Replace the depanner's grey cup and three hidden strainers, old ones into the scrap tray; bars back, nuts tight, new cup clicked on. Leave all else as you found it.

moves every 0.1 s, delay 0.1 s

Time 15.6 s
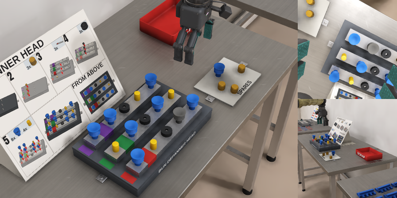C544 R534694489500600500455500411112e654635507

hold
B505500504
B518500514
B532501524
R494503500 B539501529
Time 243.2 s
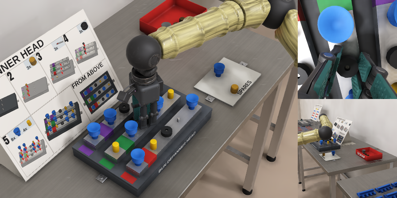C544 R502739468500600500459500591027e599694540

R499499500500550500500
R499499500500552500500e502490498
R499499500501552501500
R500499500501551501500e502491498
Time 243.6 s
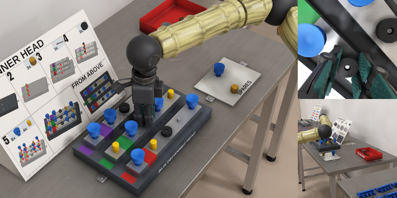C544 R502739468500600500539500592027e600690539

R500499500501551500500
R499499500501552500500e502489497
R499499499501552500500
R499499499501551500500e502489497
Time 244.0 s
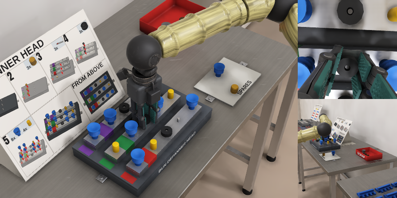C544 R502739468500600499592500539027e601686538

R499499499501551500500
R500499500501552500500e502489497
R499499499501551500500
R499499499501551500500e501489496
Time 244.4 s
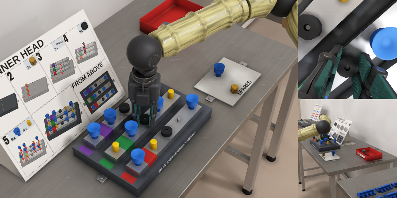C544 R502739468500600500596500473027e602682537

R499499499501552500500
R499499499501551500500e501488495
R499499499501552500500
R499499499500553500500e502487495
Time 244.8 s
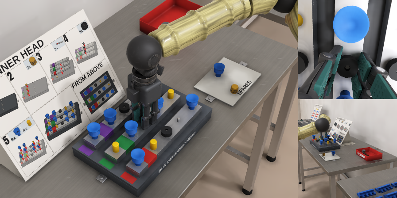C544 R502739468500600500551500414027e603677535

R499499499500553500500
R499499499501553500500e502485494
R499499499501554500500
R499499499501554500500e502484493
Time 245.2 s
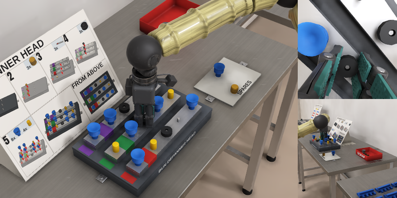C544 R502739468500600500464500407027e604670532

R499499499501554500500
R499499499501554500500e502483491
R499499499501556500500
R499499499500557500500e502482489
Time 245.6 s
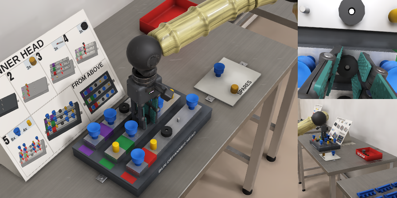C544 R502739468500600500413500450027e605664529

R499499499500556500500e502482490
R499499499500540500500
R499498499501519501500
hold
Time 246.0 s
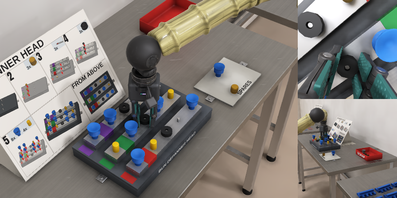C544 R502739468500600500400500507028e606659526

hold
R499498499500505500510
hold
hold
hold
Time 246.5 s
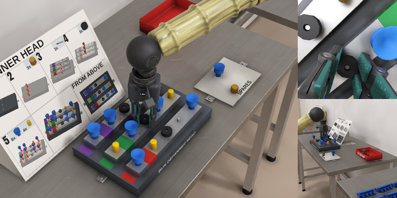C544 R502739468500600500400500509028e606659526

hold
hold
hold
R500490500
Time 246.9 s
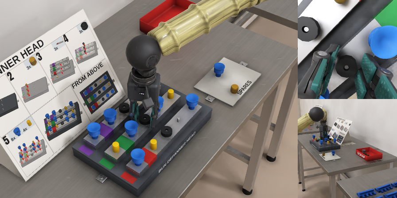C544 R502739468500600500401500512038e606658526

R500477500500501500500e505495498
R493467504500506500500e503492495
R484466511500513500500e498489491
R473478519500519500500e490491489
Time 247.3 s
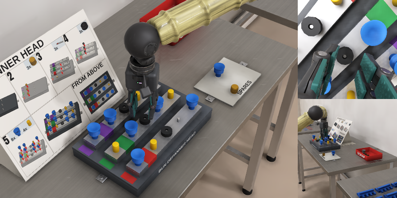C544 R499727471500600500402500522038e607655523

R467493523500523500500e483496489
R472506520500520500500e483500492
R483512512501513500500e488502496
R493509505501506501500
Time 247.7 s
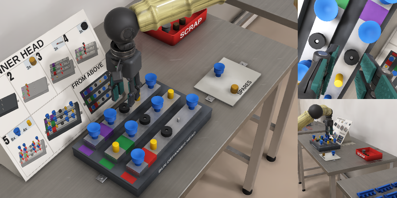C544 R487728479501600500413501549038e600654520

R498504501
hold
R500500500500500500500
hold
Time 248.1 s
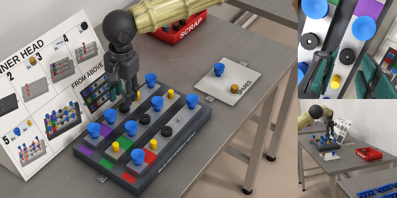C544 R487728479500600500413500549038e600654520

R500507500
R500515500
R500519500
R500518500
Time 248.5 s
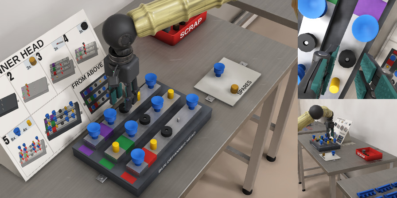C544 R487733479500600500413500549038e599656521

R500515500e498507504
R500512500e498507504
R500507500
hold
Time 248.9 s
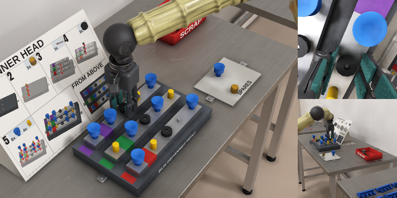C544 R487739480500600500413500549038e598658522

R501499499
hold
R500500500500500500479
hold
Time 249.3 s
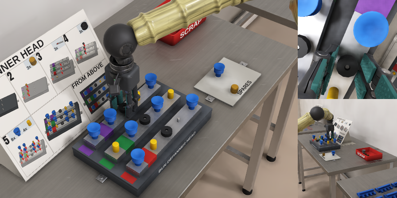C544 R487739480500600500413500549033e598658522

hold
hold
R500500499500499500500
R500500500500482500500
R500500500500460500500e499514509
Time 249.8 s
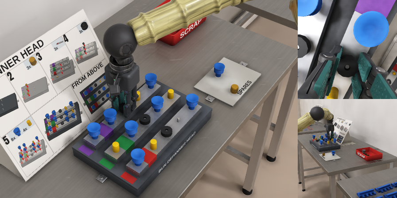C544 R487739480500600500411500546027e598658522

R500500500500449500500e498520512
R500500500500447500500
R500500500500446500500e498517509
R500500500500445500500
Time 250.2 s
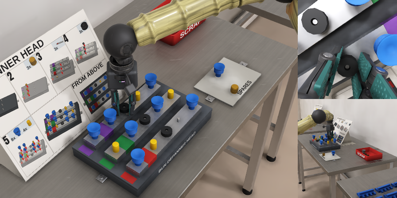C544 R487739480500600500404500473027e598666527

R500500500500446500500e498517509
R500500500500447500500
R500500500500448500500e497515507
R499500500500448500500
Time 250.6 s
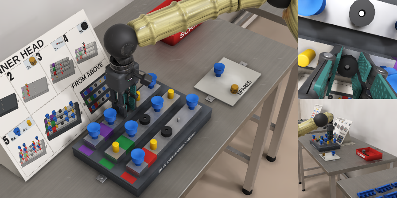C544 R487739479500600500462500408027e597672530

R500500500500448500500e497514505
R500500500500448500500
R500500500500449500500e498513505
R500500500500448499500e497514505
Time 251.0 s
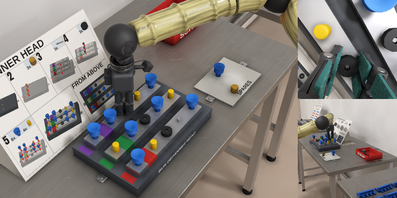C544 R487739479500600500528500404027e596678532

R500500500500448499500
R500500500500448500500e498512504
R500500500500448500500
R500500500500448500500e497511503
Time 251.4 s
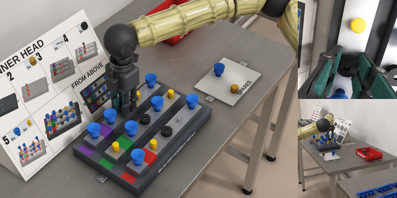C544 R487738479500600500587500452027e595683534

R500500500500449500500
R500500500500449500500e497511503
R500500500500448500500
R500500500500448500500e497510502
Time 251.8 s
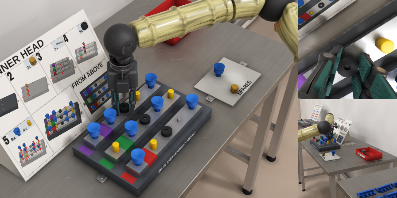C544 R487738479500600500593500536027e595687535

R500500500500448499500
R500500500500448499500e498510502
R500500500500448500500
R500500500500449500500e497508501
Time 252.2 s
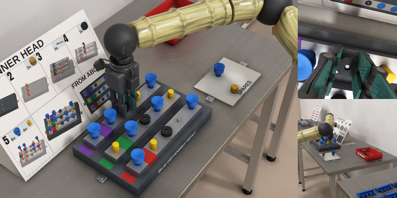C544 R487738479500600500550500587027e594691536

R500500500500464500500
R500500500500485500500
R500500500500497500500
hold
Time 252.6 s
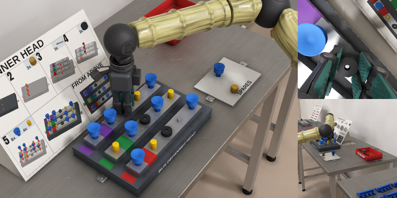C544 R487738479500600500510500599027e593692536

R500500500500500500511
hold
hold
hold
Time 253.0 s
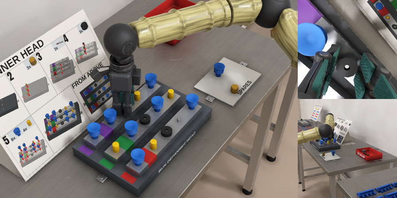C544 R487738480500600500510500600038e594692536

R500499499501501500500
R500500499501515500500e499499499
R500500499500536500500
R500500499500549500500e501492498
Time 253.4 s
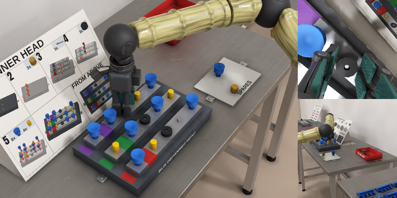C544 R487739480500600500535500594038e594691536

R500499499500552500500
R500500499500551500500e501493498
R500499500500551500500
R500500500500552500500e502492498
